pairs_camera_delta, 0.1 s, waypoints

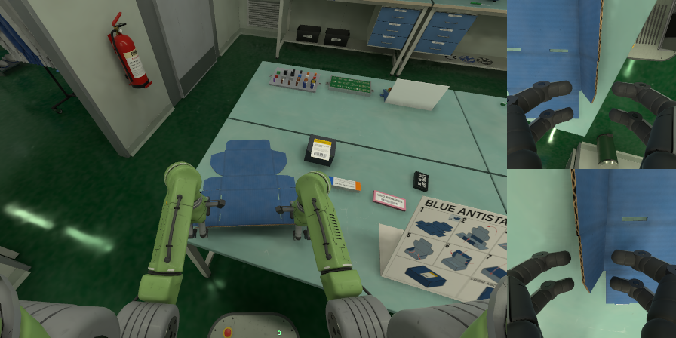R 160 203 786, 0 62 79, -4 -79 61, 44, tips 18 -30 130, 18 30 130, -18 30 130, -18 -30 130. L -173 182 738, 0 62 79, 4 79 -62, 43, tips 18 30 131, 18 -29 131, -18 -30 131, -18 30 131. Base. Head 0 52. Camera 1606, 0 -62 -79

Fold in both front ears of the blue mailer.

R: position x=+0 y=+0 z=+1 rotation rx=+0.4 ry=+0.0 rz=+0.1 grip=-11 thumb thumb_x=+0 thumb_y=+7 thumb_z=+0 index index_x=+0 index_y=-5 index_z=+0 middle middle_x=+0 middle_y=-5 middle_z=+0 ring ring_x=+0 ring_y=+5 ring_z=+0 | L: position x=-1 y=+11 z=+15 rotation rx=+0.0 ry=+0.0 rz=+0.0 grip=-10 thumb thumb_x=+0 thumb_y=-6 thumb_z=+0 index index_x=+0 index_y=+5 index_z=+0 middle middle_x=+0 middle_y=+5 middle_z=+0 ring ring_x=+0 ring_y=-5 ring_z=+0 | base forward=+0 left=+0 turn_left=+0.0 | head pan=+0.1 tilt=+0.0
